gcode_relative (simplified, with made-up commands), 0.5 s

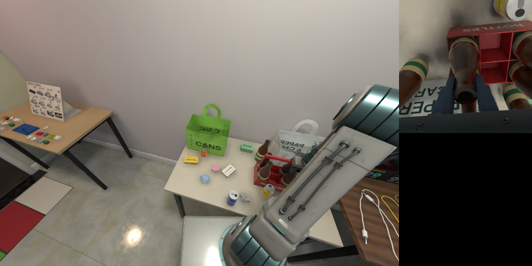R 383 -345 891, 20 -6 -98, 29 96 0, 27. Base. Head 1 44. Camera 6 151 1528, 72 1 -69, 2 -100 0

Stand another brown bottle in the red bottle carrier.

G91 G1 X0.1 Y-0.1 Z2.7 A0.0 B0.0 C0.0 S44.6
